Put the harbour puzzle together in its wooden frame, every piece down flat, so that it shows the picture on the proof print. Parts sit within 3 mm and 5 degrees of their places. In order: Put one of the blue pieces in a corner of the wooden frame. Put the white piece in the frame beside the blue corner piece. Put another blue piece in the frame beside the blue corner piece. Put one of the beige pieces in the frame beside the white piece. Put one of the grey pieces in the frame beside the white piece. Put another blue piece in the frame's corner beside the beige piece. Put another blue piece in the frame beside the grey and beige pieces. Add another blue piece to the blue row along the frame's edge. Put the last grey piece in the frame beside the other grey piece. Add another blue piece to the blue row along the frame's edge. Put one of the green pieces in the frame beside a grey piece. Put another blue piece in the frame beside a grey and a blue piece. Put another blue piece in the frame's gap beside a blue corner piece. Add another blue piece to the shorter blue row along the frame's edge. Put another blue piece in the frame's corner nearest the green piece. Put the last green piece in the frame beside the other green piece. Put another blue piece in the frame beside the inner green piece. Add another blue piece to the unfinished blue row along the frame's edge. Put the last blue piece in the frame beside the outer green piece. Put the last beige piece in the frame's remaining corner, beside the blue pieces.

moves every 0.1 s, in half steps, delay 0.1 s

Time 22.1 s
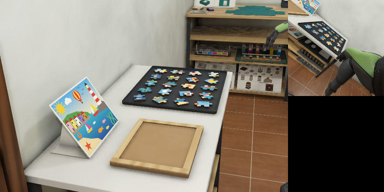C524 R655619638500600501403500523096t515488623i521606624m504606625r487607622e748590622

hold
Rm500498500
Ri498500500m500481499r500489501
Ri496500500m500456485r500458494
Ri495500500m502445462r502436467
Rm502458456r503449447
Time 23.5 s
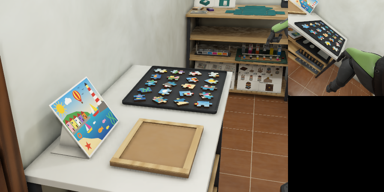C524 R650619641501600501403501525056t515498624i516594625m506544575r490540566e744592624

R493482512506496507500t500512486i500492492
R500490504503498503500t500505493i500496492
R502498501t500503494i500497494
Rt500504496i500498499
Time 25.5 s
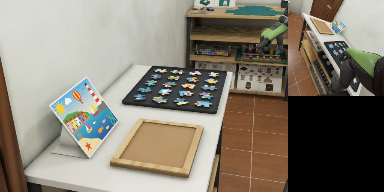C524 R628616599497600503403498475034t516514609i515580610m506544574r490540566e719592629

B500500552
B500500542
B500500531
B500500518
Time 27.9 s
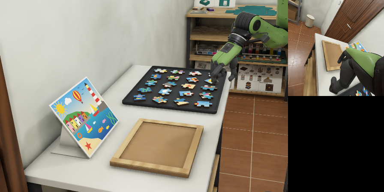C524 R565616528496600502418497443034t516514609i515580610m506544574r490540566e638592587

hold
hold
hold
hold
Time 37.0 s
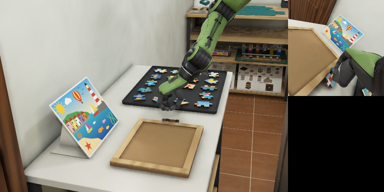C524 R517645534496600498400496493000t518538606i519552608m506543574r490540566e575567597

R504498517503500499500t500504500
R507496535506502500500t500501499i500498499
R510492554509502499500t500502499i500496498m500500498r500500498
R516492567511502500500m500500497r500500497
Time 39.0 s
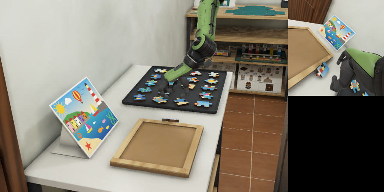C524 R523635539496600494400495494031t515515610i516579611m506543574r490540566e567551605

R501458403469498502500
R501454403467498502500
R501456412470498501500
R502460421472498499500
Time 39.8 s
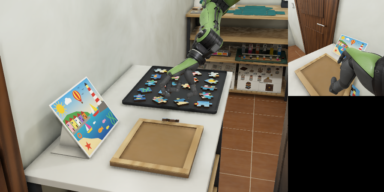C524 R523620506495591458400492495034t515513609i515580611m506543574r490540566e568560598

hold
hold
hold
B500500491
B500500474
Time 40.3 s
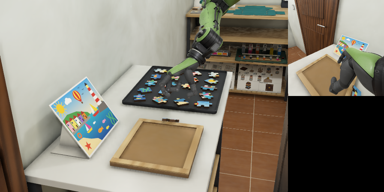C524 R523620507495591458400492495034t515513609i515580611m506543574r490540566e568560599

R499500502 B500500456
R500500504 B500500445
R500500504 B500500442
B500500448
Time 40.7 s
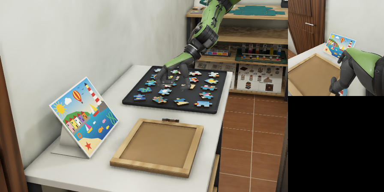C524 R519620529488591459401492510034t515513609i515580611m506543574r490540566e578560613

B500500461
B500500479
hold
R500500496
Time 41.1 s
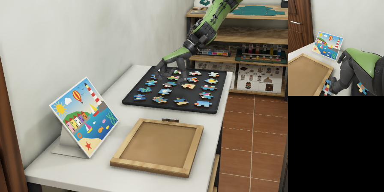C524 R518620541485591460402492518034t515513609i515580611m506543574r490540566e583560619

hold
hold
hold
R500500500
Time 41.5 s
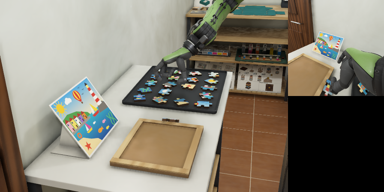C524 R518620540485591460402492518034t515513609i515580611m506543574r490540566e583560619

R500508500e500508500
R500522500e500522500
R500536500e500536500
R500548500e503548497
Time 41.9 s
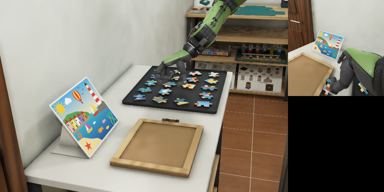C524 R518625540485591460402492518034t515513609i515580611m506543574r490540566e584565618

R500552500e506552496
R501548498e505548498
R503546499e503546499
R503544499e502544501
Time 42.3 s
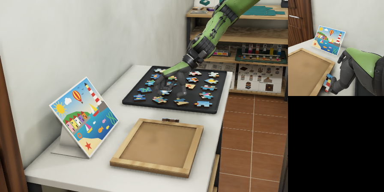C524 R518636540486591460402492518034t515513609i515580611m506543574r490540566e584576618

R502544501e500544500
R500544500e500544500
R500544500e500544500
R500540500e499542502
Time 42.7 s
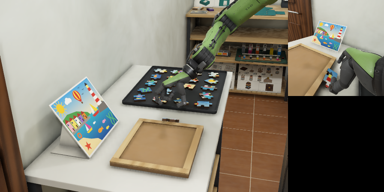C524 R518646540486591460402492518034t515513609i515580611m506543574r490540566e584586618

R502532501e494532504
R502518501e494520504
R500506500
hold
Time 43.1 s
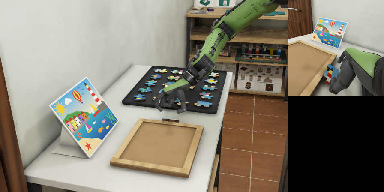C524 R518650540485591460402492518034t515513609i515580611m506543574r490540566e583590619

hold
hold
R501516498
R502530496499500497500
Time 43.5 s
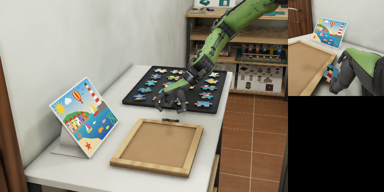C524 R518652540486591460402492518034t515513609i515580611m506543574r490540566e584592618

R502532496
R501526498501500498500
R500516500
R498510499
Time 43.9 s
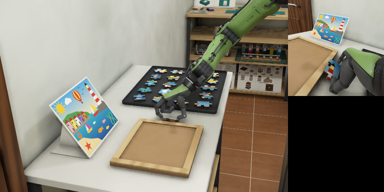C524 R518657539487591460402494518034t515513609i515580611m506543574r490540566e588597615

hold
hold
hold
Rt500502500i500498500
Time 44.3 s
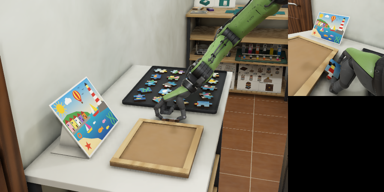C524 R518658539487591460402494518034t515513609i515580611m506543574r490540566e588597615

Rt500505499i500495499m500500498r500500498
Rt500502500i500498500m500500499r500499500
Rt500504499i500497499m500500498r500500499
Rt501507499i501494499m500500497r500500497
Ri501493498
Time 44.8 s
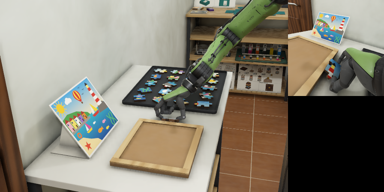C524 R518658539487591460402494518030t515516609i516578610m506544573r490540565e588597615

Rm500500497r500500497
R500496500m500500497r500500497
R500490500m500500497
R501476498499500502500t500504499i500497499m500500497r500501497
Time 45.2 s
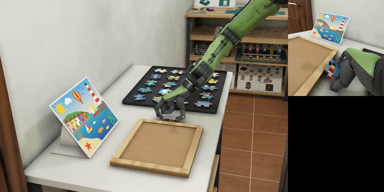C524 R518657539487591460402494518027t516518609i516576610m506544568r490540561e587597615

R501458498498500504500m500500497r500501497
R501460498m500500497
Rm500500497r500501498
R500496500m500501498
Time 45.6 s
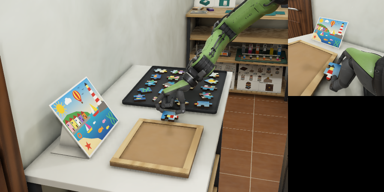C524 R518651539485590460402492518027t516518608i516576610m506544565r490541558e584591618

Rr500501499
R500500500m500501499r500501499
R501504498
R501512498
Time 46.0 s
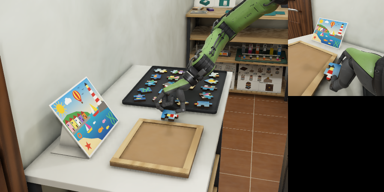C524 R518650539485590460402492518027t516518608i516576610m506545563r490543556e584591618

R499520497501500498500
R499526497
R501526498501500498500
R500520500
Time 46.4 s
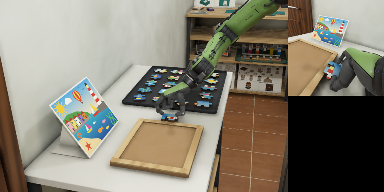C524 R518654539486591460402493518027t516518608i516576610m506545563r490543556e586595616

R500514500
R500510500500500500500
R500508500t500502499
Rt499500500i500498500
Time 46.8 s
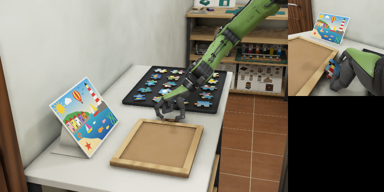C524 R518657539487591460402494518027t516519608i516577609m506545563r490543556e588598614

Rt499499500i500499500m500500501r500500501
Ri500501501m500499503r500499502
Rt500499501m500499504r500499503
R500500500m500499504r500499504
Rt500501499i500499498m500500504
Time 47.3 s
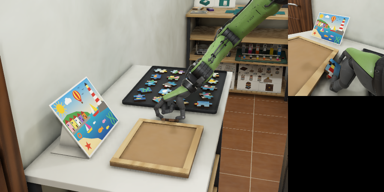C524 R518658539487591460402494518029t515517608i516578610m506544566r490542558e588598614

Rt501502498r500499503
Rt500500499
Rm500500501
Rm500500501r500500501
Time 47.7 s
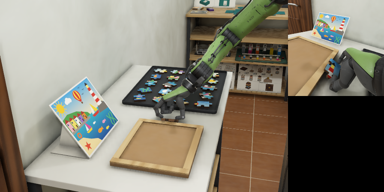C524 R518658539487591460402494518028t516518607i516577608m506544569r490541562e588598614

Rt500498501i500502501m500500503r500500502
Rt500497502i499503502m500500504r500499504
Rt500497502i499503502m500500504
hold
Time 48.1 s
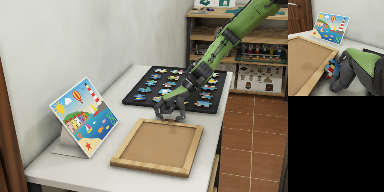C524 R518658539487591460402494518032t516515608i516579609m506544573r490540565e588598614

Ri500501501
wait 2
Rt501505497i501495497
R500502500
R502504501
R502504501
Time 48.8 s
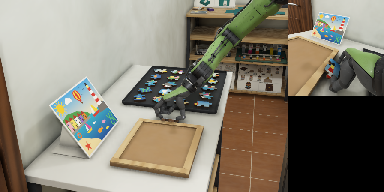C524 R518658539487591460402494518028t517517607i516577608m506544574r490540566e588598614

Rt500503499i501496499m500500499
R500502500t499504499i500495499m500500497r500501498
Rr500500497
Rm500500497
Rm500500497r500500497
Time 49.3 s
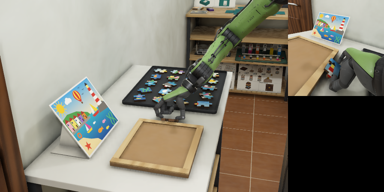C524 R518658539487591460402494518027t517518607i516577607m506544572r490540564e588598614

Rm500500497
hold
R500500500i501494499r500501498
R500494500
R500486500
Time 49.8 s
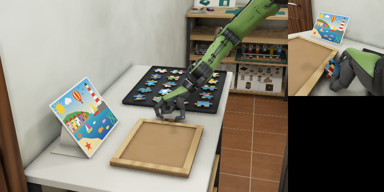C524 R518658539487591460402494518027t516518607i516577608m506544568r490541560e588598614

R501476498501500503500t500505499i501493498m500500498
R501474503503500503500
R499486513514498502500t500507499i501492498m500500497r500501498
R497498518525498502500
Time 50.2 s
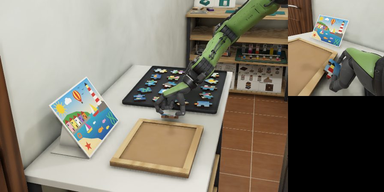C524 R518653540486593465402491517027t516518607i516577608m506544566r490542559e585594616

R496498520532500500500t500508498i501491497m500501498r500501498
R490492513535502499500
R476482495532510496500m500501498r500501498
R465474475525518491500
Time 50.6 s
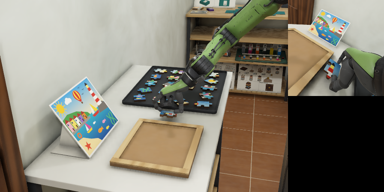C524 R515652544486598488402488518028t516518607i516576608m506545564r490543557e584600609

R460470466521522487500
R463470470515520484500
R471474475510516485500
R481480484507512488500
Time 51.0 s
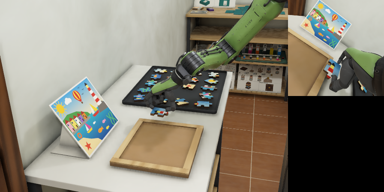C524 R508646537497600502405496531028t516518607i516576608m506545563r490543556e578609589

R490488494
hold
hold
hold
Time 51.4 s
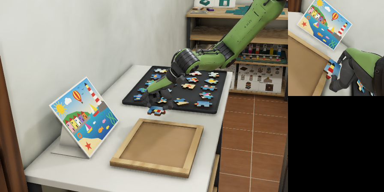C524 R507645537499600503406498533028t516518607i516576608m506545563r490543556e576609585

B500500502
B500500510
B500500519
B500500519
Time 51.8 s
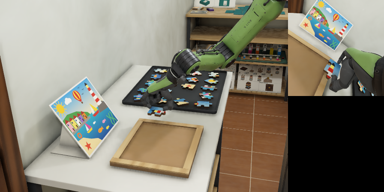C524 R507645532499600503405498530028t516518607i516576608m506545563r490543556e575609583

hold
hold
hold
R483504500 B500500500
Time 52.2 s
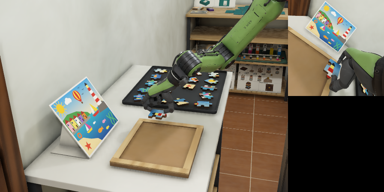C524 R507645530499600503404498529028t516518607i516576608m506545563r490543556e574609581

R467508497499500502500
R463510496
R467508497499502502500
R481504499
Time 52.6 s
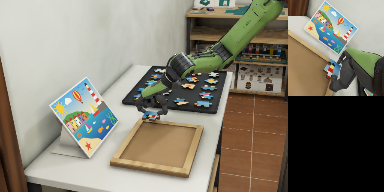C524 R500647529498600503404498529028t516518607i516576608m506545563r490543556e571608578

hold
hold
R502514501496494505500
R501528498493488506500
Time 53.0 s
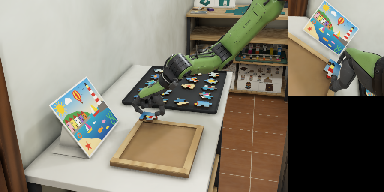C524 R499647529497600502404497529028t516518607i516576608m506545563r490543556e571608578

R500526500
R500518500497498501500
R501512498
R501508498
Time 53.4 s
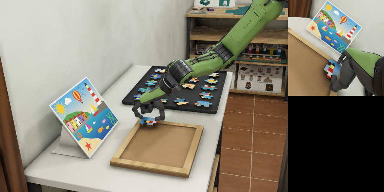C524 R499652529495600499403496524028t516518607i516576608m506545563r490543556e573609580

R500506500500500500500
hold
R500504500500500500500
R500506500
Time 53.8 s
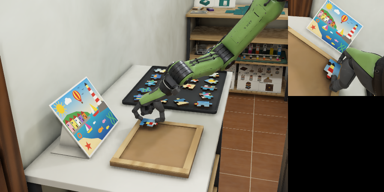C524 R499653528496600498403496524028t516518607i516576608m506545563r490543556e574609580

hold
R500504500
hold
R502502501500500500500
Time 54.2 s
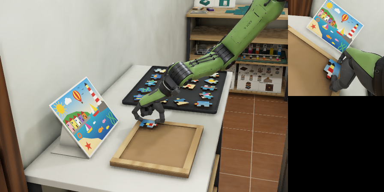C524 R499654528496600498403496524028t516518607i516576608m506545563r490543556e574609580

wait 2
Rt500507498i501493498
Rt500502500i500498500
Rt500499500i500501500
Rt500498500i500502500
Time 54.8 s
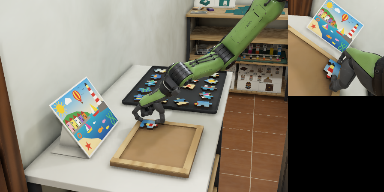C524 R499655529496600498403496524028t517518607i516577608m506545563r490543556e574609580

Rt499498501
Rm500499503r500499502
Rt499499500m500499507r500498506
Rm500498508r500497507
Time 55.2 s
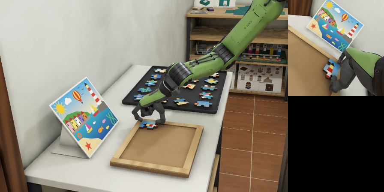C524 R499655529496600498403496524030t516516608i516578608m506544566r490542558e574609580

Rm500499507r500498506
Rr500499504
Rm500500503r500500503
R500498500
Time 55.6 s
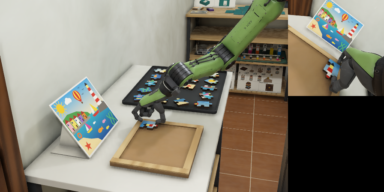C524 R499655529496600498403496524030t516516607i516578608m506543573r490540564e574609580

R500488500
R503478503501502503500
R514474519503508503500
R527478535504514502500
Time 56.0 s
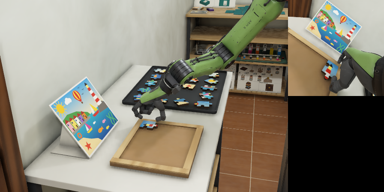C524 R500651530494600499404495527030t516516607i516578608m506543574r490540566e574608583

R534490533503516497500
R536500523505514493500
R523504512502508494500
hold
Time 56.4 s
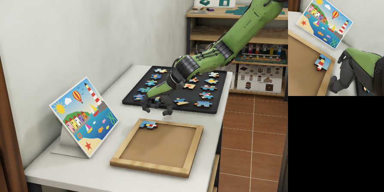C524 R507650536497600502407496536030t516516607i516578608m506543574r490540566e575608587

hold
hold
B500500498
B500500491
B500500480
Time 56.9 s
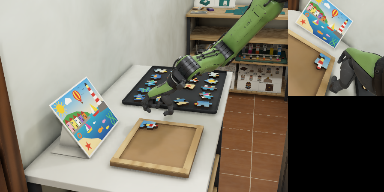C524 R507650537497600502407496536030t516516607i516578608m506543574r490540566e576608588

R502500501 B500500470
R501500503500500500500 B500500461
B500500452
B500500444
